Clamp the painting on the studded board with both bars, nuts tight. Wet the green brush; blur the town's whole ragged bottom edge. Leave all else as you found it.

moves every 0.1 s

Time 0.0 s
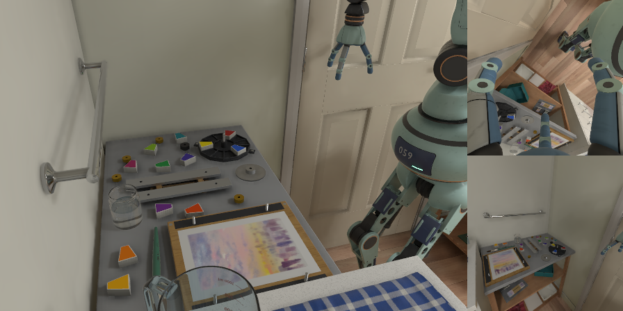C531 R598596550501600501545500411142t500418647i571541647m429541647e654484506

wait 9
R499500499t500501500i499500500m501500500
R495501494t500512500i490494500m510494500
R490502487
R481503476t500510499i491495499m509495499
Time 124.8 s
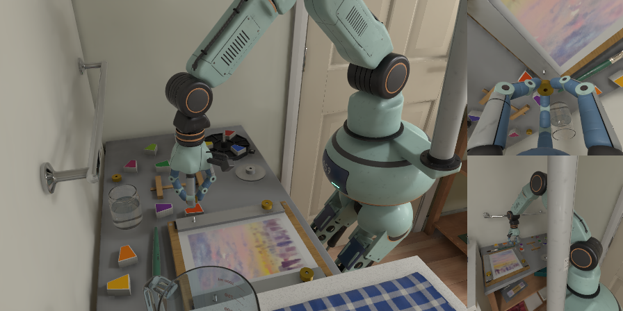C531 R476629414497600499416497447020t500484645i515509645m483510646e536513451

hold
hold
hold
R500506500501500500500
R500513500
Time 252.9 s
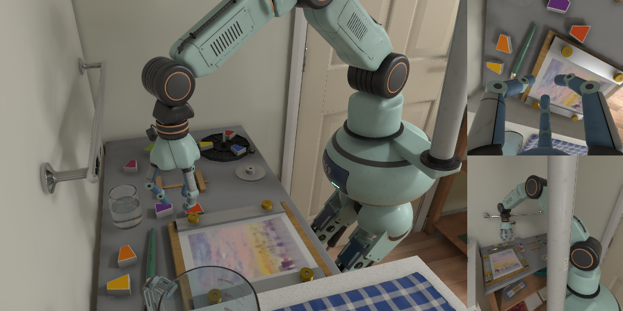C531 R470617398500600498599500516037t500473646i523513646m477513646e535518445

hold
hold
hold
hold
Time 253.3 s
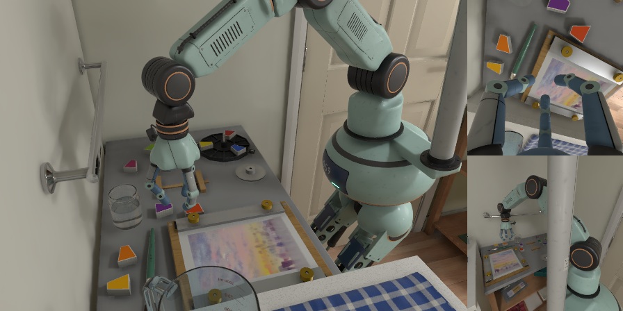C531 R470617398500600498599500516037t500473646i523513646m477513646e535518445

done
